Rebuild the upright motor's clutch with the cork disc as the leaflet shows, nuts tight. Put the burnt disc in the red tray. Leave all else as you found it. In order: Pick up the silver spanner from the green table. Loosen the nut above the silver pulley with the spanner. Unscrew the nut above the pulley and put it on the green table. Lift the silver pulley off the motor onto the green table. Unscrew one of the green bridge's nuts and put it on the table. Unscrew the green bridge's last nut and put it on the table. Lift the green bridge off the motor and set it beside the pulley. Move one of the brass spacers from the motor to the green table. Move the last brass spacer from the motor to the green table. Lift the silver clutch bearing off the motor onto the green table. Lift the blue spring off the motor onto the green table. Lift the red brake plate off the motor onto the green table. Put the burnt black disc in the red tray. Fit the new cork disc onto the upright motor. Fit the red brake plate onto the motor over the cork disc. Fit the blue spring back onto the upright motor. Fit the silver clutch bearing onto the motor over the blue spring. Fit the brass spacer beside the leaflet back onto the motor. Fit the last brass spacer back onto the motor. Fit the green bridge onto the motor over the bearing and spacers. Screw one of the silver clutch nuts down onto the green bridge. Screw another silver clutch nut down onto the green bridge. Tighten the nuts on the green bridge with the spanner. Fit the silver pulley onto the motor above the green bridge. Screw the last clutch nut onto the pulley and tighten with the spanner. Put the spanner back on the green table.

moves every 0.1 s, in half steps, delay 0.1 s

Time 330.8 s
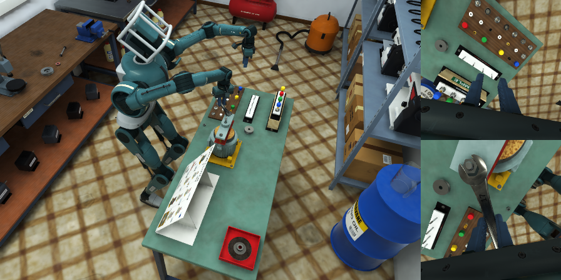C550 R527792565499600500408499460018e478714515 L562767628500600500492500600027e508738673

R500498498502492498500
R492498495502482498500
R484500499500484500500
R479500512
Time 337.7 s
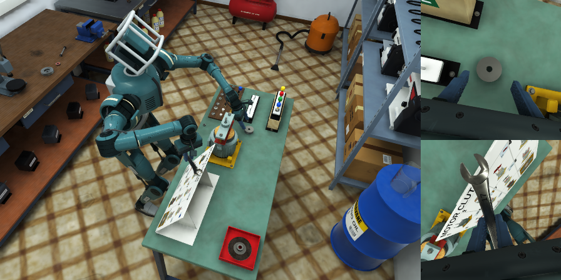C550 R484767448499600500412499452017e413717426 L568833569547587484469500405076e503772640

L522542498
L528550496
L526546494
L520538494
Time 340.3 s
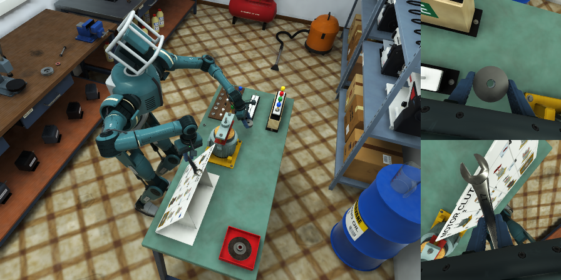C550 R484767448499600500412499452017e413717426 L572829567548587485469500405057e504772637

L457380494e500448524
L455382488
L450384480
L445390473
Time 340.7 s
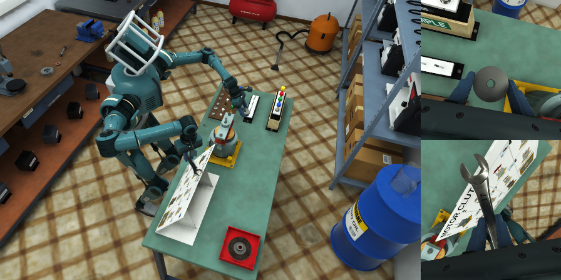C550 R484767448499600500412499452017e413717426 L562803566548586484468500405057e504762642

L440394461
L435404449
L428414436
L426426428e530460433
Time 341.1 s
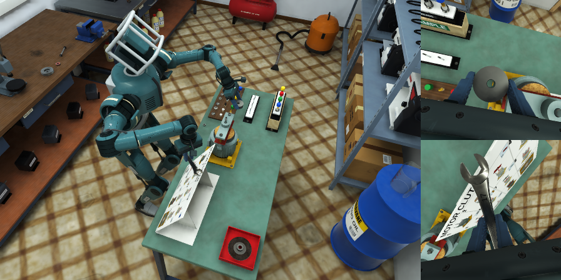C550 R484767448499600500412499452017e413717426 L549782557548586484469500405057e507755638

L423442420e528460423
L421458416
L425478416e519466414
L433496423e512464425
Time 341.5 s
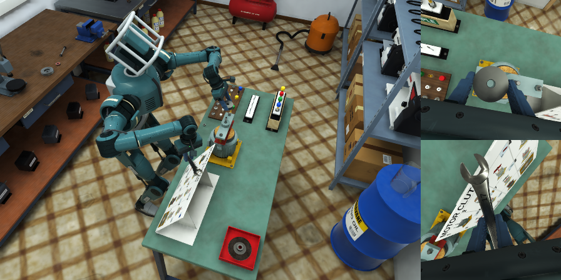C550 R484767448499600500412499452017e413718426 L532771540548587484468500405057e513747622

L453516446500500500500e505480443
L473524466
L491516485
hold
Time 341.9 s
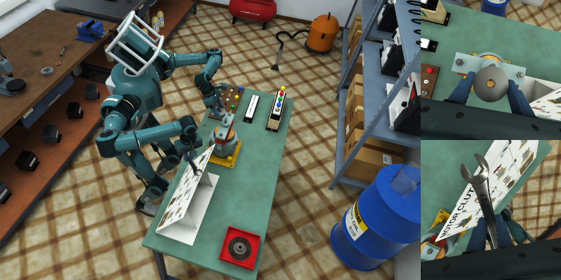C550 R484767448499600500412499452017e413717426 L523774529547587485468500405057e515742609

hold
hold
hold
L516500497
L531502491
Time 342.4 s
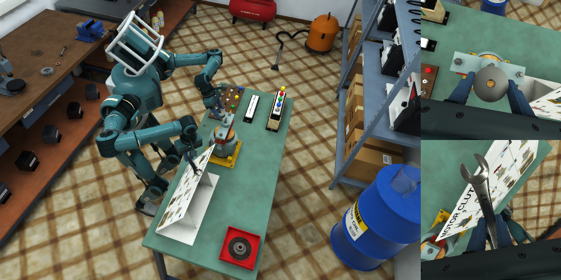C550 R484767448499600500412500452017e413717426 L524774529547587484468500405057e515743609

L539504489
L535502489
L523504492
L510506497
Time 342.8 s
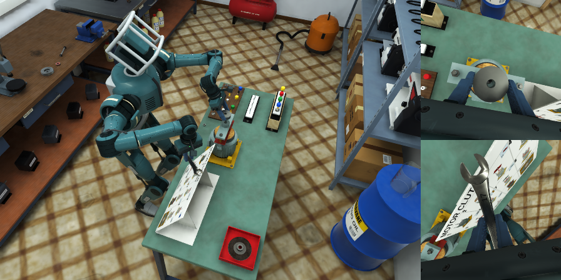C550 R484767448499600500412499452017e413717426 L531775526547587485468500405057e515744608

L502512500
L500518500
L500522500
L498524500
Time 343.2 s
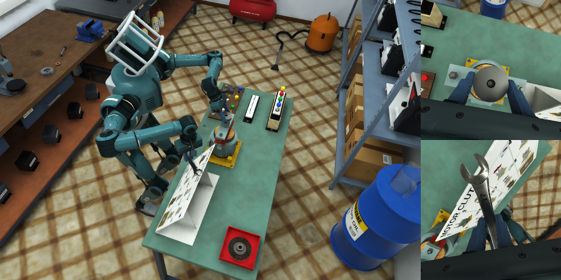C550 R484767448499600500412499452017e413717426 L532779526547587485468500405057e515746608

L498522500
L500518500
L500512500
hold
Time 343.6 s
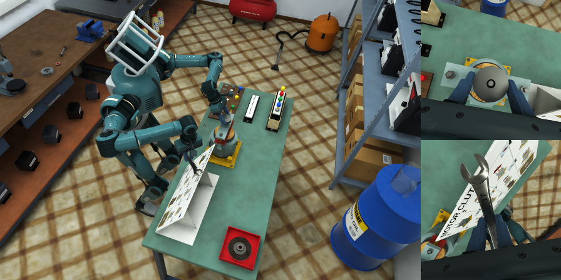C550 R484767448499600500412499452017e413717426 L532783526547587485468500405057e515748608

hold
hold
L500510500
L500520500
L500516500
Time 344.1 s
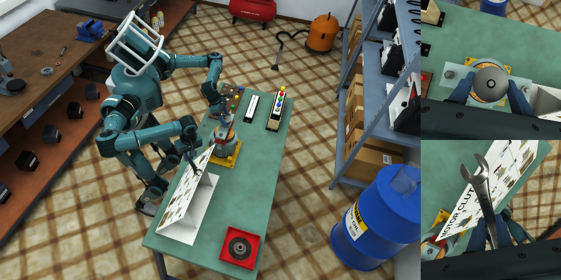C550 R484767448499600500412499452017e413717426 L532784526547587485468500405057e515748608

hold
hold
L498504500500500500511
hold
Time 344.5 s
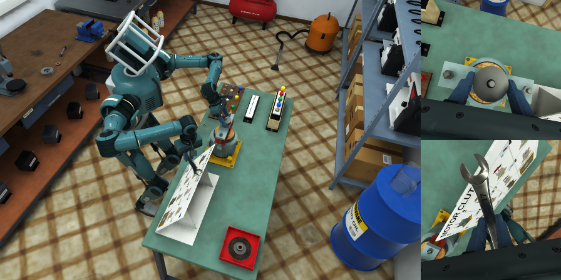C550 R484767448499600500412500452017e413717426 L532785526548587485469500405058e515749608

hold
hold
L500496500
L502480500
L502460500
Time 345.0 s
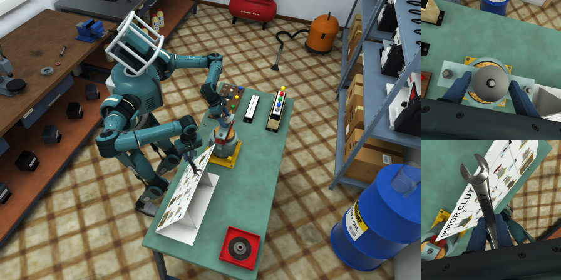C550 R484767448499600500412499452017e413717426 L532785526548587485469500405068e515749608

L500442500
L494434504500504502467
L475450536503518508500
L456480570507532515500
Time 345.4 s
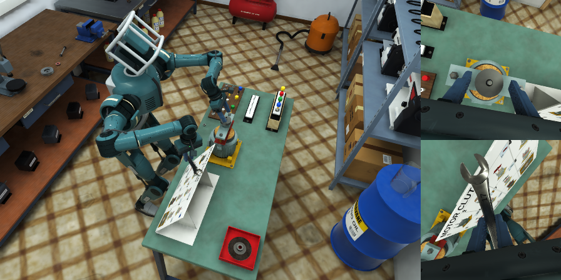C550 R484767448499600500412499452017e413717426 L531774527547587484467500405063e515744608

L445520589510546521500
L443556589514554525500
L449582585518556525500
L458594576520556522500
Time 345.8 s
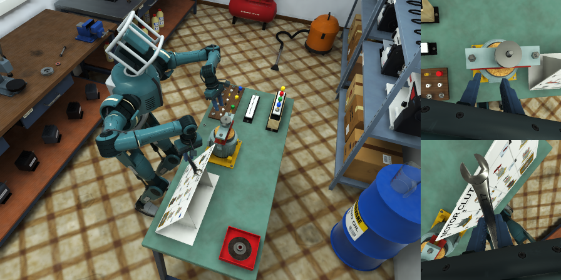C550 R484767448499600500412500452017e413717426 L521777543529593479440501420035e512747627

L466602569520552518500
L472606567519548516500
L473608563519544512500e474530544
L473606559517538509500
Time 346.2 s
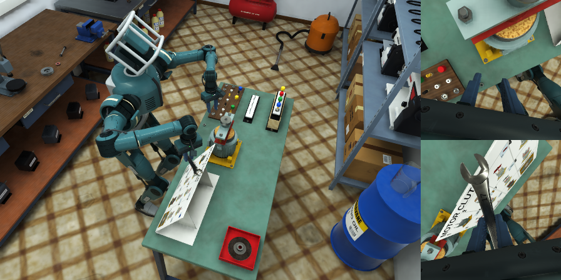C550 R484767448499600500412500452017e413717426 L513801560507599487412500452035e505758643

L473608557515532507500
L474608552512526505500
L476600546510520503500
L477588540506514501500
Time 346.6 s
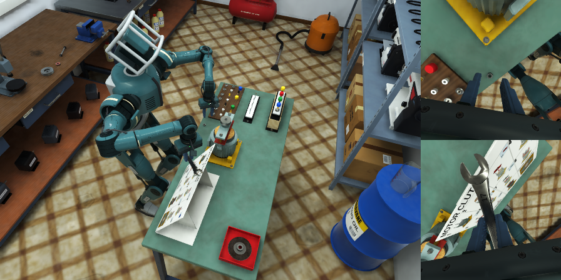C550 R484767448499600500412500452017e413717426 L507825572501600497404500474035e499766649

L482566530504510502500
L488546519
L495522508502502500500
hold
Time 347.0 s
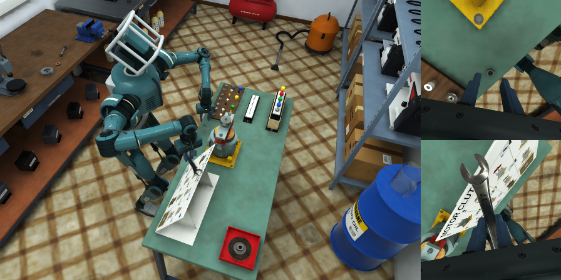C550 R484767448499600500412499452017e413717426 L504837577500600500402500480035e497769651

hold
hold
L500524502
L500546504
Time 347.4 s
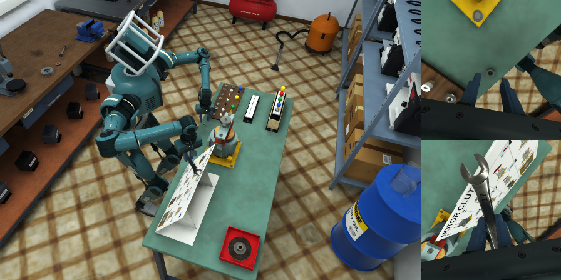C550 R484767448499600500412500452017e413717426 L504840578500600501402500480035e497770651

L500550504
L500540502
L498522500
L500506500
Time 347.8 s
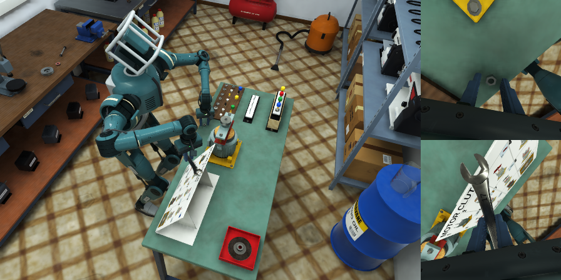C550 R484767448499600500412499452017e413717426 L504848578500600501402500480035e496773650

hold
L500500500500500500465
hold
hold
hold
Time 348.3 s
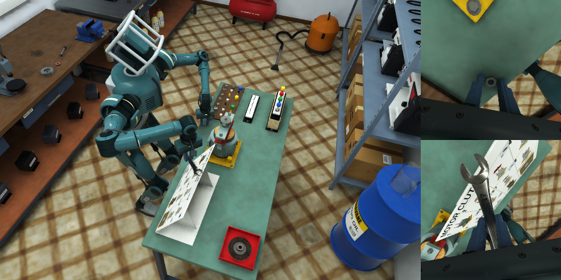C550 R484767448499600500412499452017e413717426 L504848578500600501402500480021e496773650

hold
hold
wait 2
L500480500
L500456496500496500500e505478508
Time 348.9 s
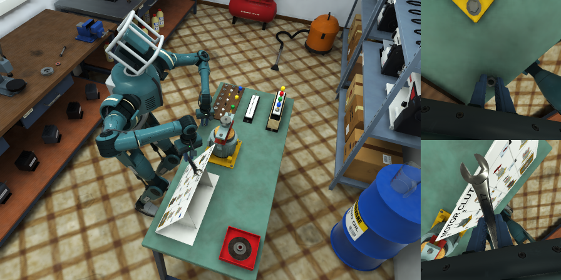C550 R484767448499600500412499452017e413717426 L504848578500600501402500480016e496773650

L503422486500476500500e512470499
L504394472500456500500e519468488
L505380461500442500500e526470476
L508378457502432500500e533470465
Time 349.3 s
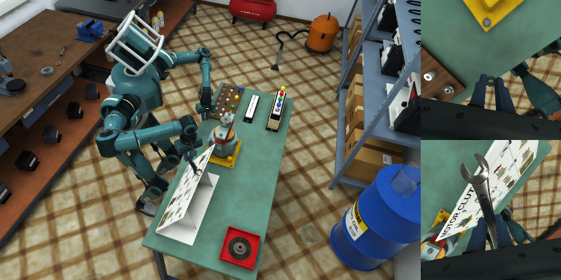C550 R484767448499600500412499452017e413717426 L505829574500600500409500459016e498767649

L514378453502422500500e538466453
L519380446502414500500e541462442
L527386439502406500500e542458430
L532390433502400500500e540440424
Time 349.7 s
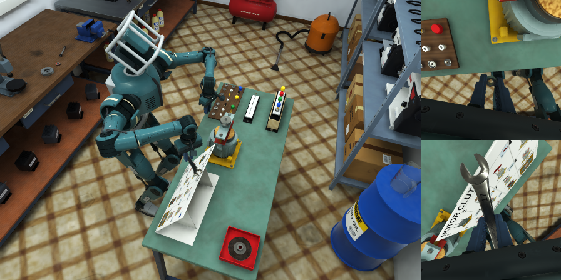C550 R484767448499600500412499452017e413717426 L508803564500600500448500415016e506760640

Re500500500 L538396425502396498500e533420421
L543406420500396498500e523410418
L553416413500398498500e516424410
L556430409500404498500e506424407
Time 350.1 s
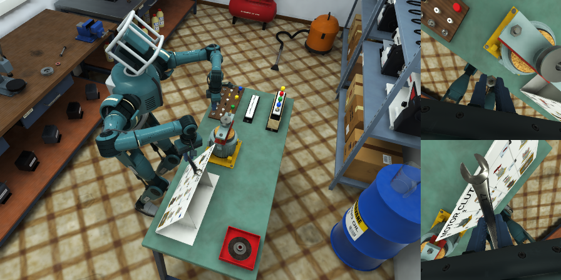C550 R484767448499600500412499452017e413717426 L516781547500600500521500402016e513744623

L556450405500410498500e500436402
L552468407500420498500
L536498431500442498500
L520520456500466498500
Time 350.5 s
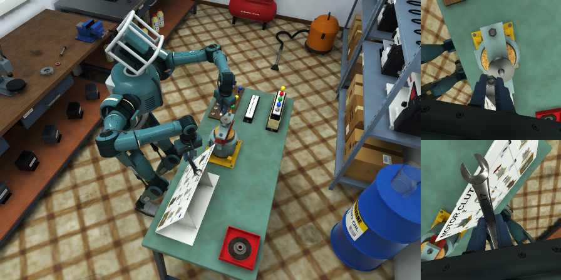C550 R484767448499600500412499452017e413717426 L527772528499600501574501433016e513732602

L508522481498486498500
hold
hold
L500500502
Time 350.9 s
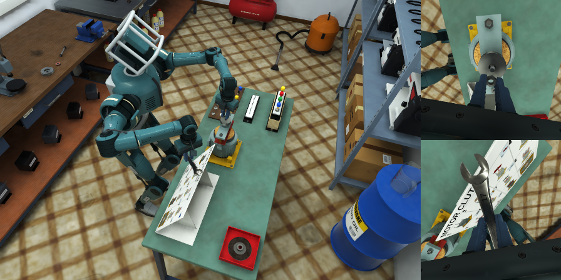C550 R484767448499600500412500452017e413717426 L528775524500600500580500440016e513733596

hold
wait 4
L504502506500482500500
L507504511502466500500
L507504511500462500500
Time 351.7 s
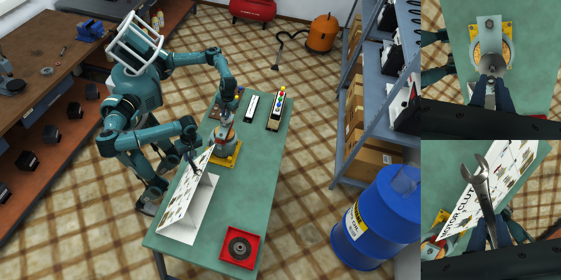C550 R484767448499600500412500452017e413717426 L529775524500600500583500444016e513733597

L507504511500464500500
L507506507500478500500
L504508504
L502512502
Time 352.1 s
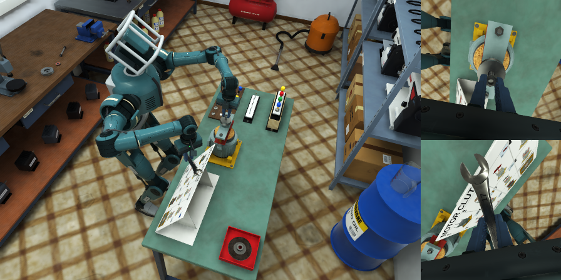C550 R484767448499600500412499452017e413717426 L530776527500600500594500466016e514733599

L500516502
L498518500
L500516500
L500510500
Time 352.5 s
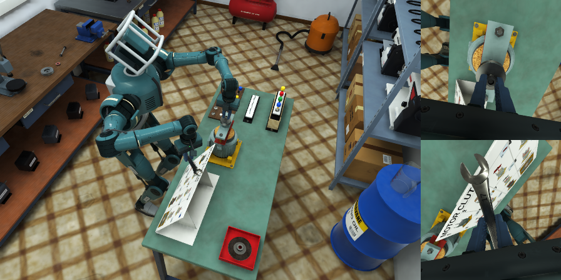C550 R484767448499600500412499452017e413717426 L530779527500600500594500466016e514734599

hold
hold
L500502502500548500500
L500502502500596500500
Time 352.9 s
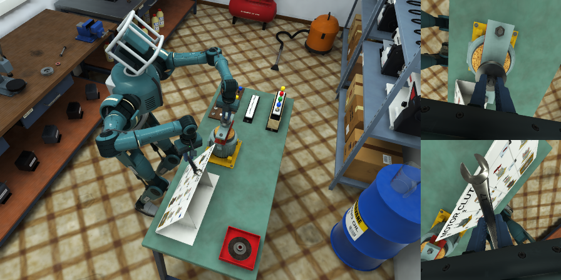C550 R484767448499600500412500452017e413717426 L530780527500600500593500462016e514735599

L500502502500616500500
L500502500500620502500
L500502500500622502500
L500502500500618502500
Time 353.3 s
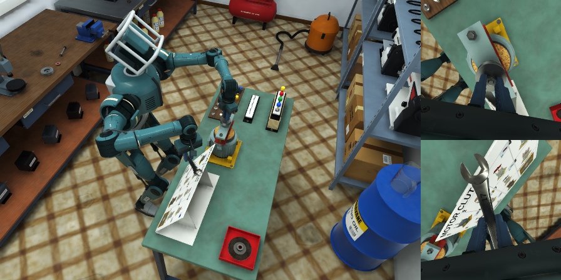C550 R484767448499600500412500452017e413717426 L530780527500600500543500410016e514736599

L500502500500618500500
L500502500498620502500
L500502500498620502500
L500502500500618502500
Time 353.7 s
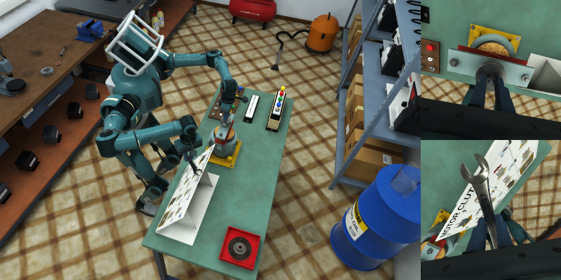C550 R484767448499600500412500452017e413717426 L530780527500600500458500409016e515738599

L500502500500618502500
L500502500498620502500
L500502500498618502500
L500502500498620502500
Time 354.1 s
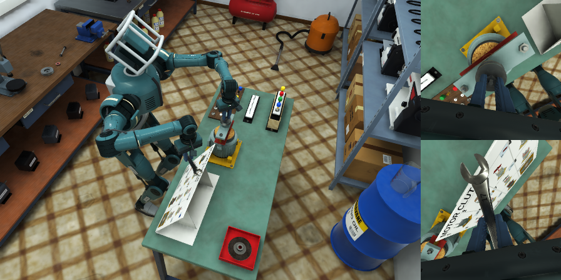C550 R484767448499600500412500452017e413717426 L531780527500600500403501474016e515740599

L500502500500620502500
L500500500500618502500
L500500500500618502500
L500500500500618502500
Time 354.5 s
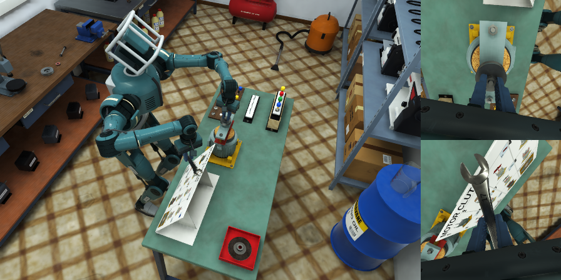C550 R484767448499600500412500452017e413717426 L531780527501600500418500558016e515741599

L500500500500618502500
L500500500500618502500
L498500500500620504500
L498500500500618504500
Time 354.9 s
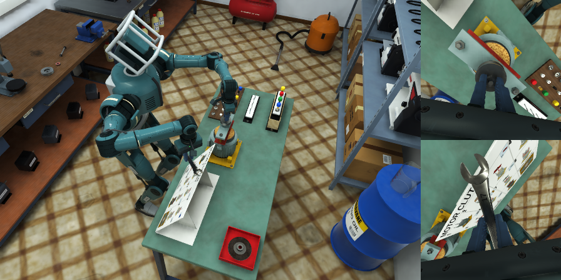C550 R484767448499600500412499452017e413717426 L531780527501600500503500600016e515742598

L498500500500618502500
L500502500500612500510
L500502500500572500500
L500500500
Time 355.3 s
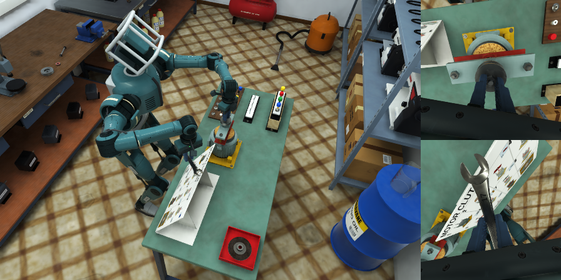C550 R484767448499600500412499452017e413717426 L531781527500600500569499572020e515742598

L500498500500504502500
L500498500500492500500
L500500500500452500500
L500500500500408498500
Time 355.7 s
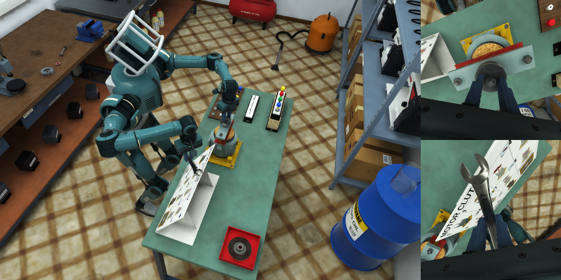C550 R484767448499600500412499452017e413717426 L531780527500600500576500565026e515743598

L500500500500386498500e499488506
L500500500500380498500
L500500502500380500500
L500500500500384500500
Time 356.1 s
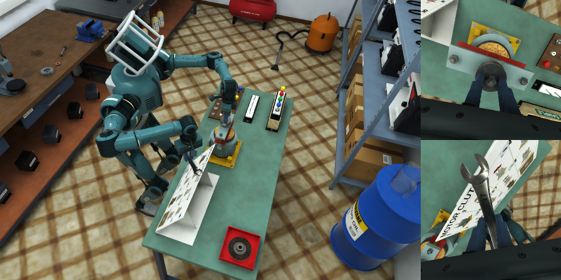C550 R484767448499600500412499452017e413717426 L531781527501600500510500599026e515741599

L500500500500382500500
L500500500500380498500
L500500502502382498500
L500500500502382500500
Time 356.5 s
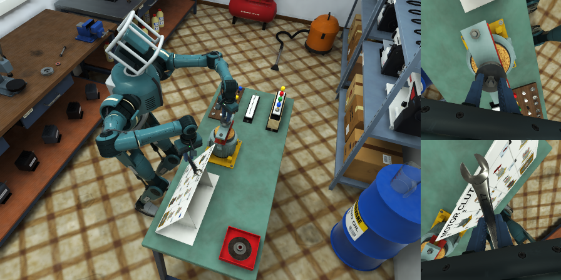C550 R484767448499600500412499452017e413717426 L531781527500600500431500572026e515740599

L500500500500382500500
L500500500500382498500
L500500500500382498500
L500500500500380498500
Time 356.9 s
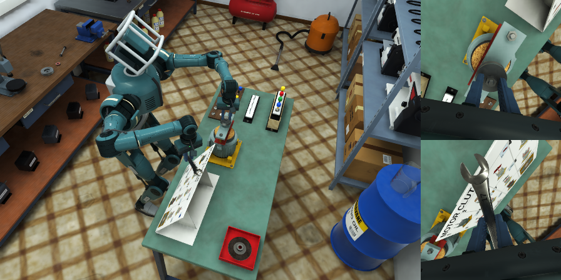C550 R484767448499600500412499452017e413717426 L531781527500600500400500494026e515739599

L500500500500382500500
L500500500500382500500
L500500500502384498500
L500500500502382498500
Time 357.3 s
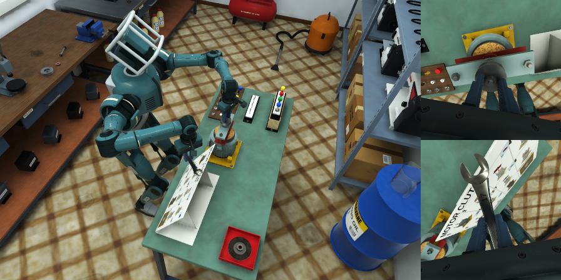C550 R484767448499600500412499452017e413717426 L531781527500600500450500413026e515738599

L500500500500382500500
L500500502500380500500
L500500502500382498500
L500500500502382498500
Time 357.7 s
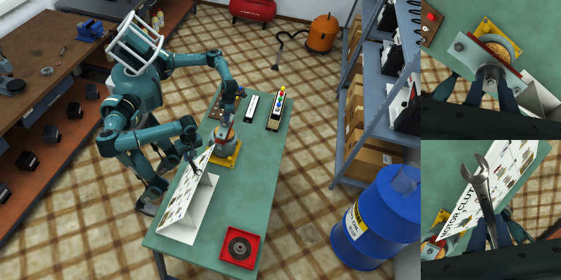C550 R484767448499600500412499452017e413717426 L531781527500600500524500403026e514737599

L500500500500384500500
L500498500500392500500
L500498500500432500500
L500500500500472500500
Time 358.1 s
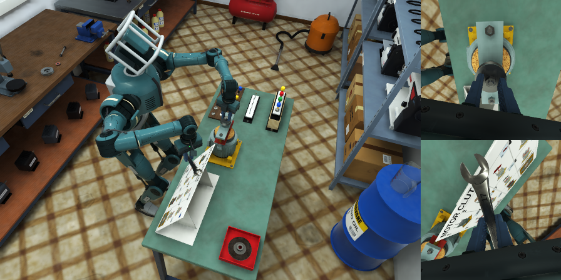C550 R484767448499600500412499452017e413717426 L531781527500600500589500453026e514736600

hold
hold
L500500500500502500474
hold
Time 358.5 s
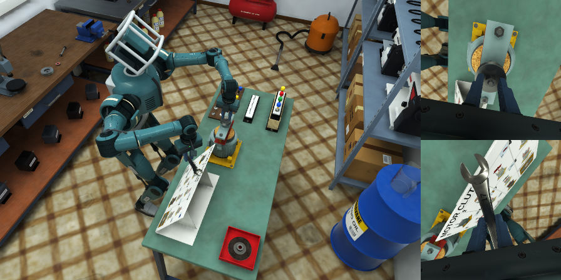C550 R484767448499600500412499452017e413717426 L531781527500600500594500465026e514736600

hold
hold
L500500500500508500500
L500500500500548500500
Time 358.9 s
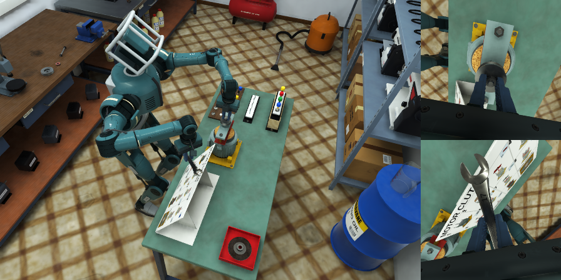C550 R484767448499600500412499452017e413717426 L531781527500600500593500464017e514736600

L500500500500592500500
L500500498500614500500
L498500498500618502500
L498500500500618502500
